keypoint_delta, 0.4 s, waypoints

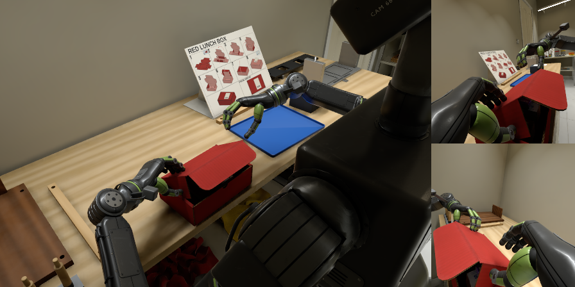R 53 512 787, -44 74 -51, -89 -44 13, 46, tips 15 17 124, 21 77 125, 4 78 125, -13 78 122, -27 80 109. L -111 563 628, 59 69 41, 1 50 -86, 46, tips 15 -17 124, 21 -78 126, 4 -78 125, -12 -78 121, -28 -80 109. Base. Camera 1482, -1 58 82, 100 3 0

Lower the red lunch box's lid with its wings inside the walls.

R488443463509510519514534541t500500500i500501500m500499500r500500500l500500500 L500501500500498505500502497t500500500i500501500m500502500r500501500l500499500 B500500500
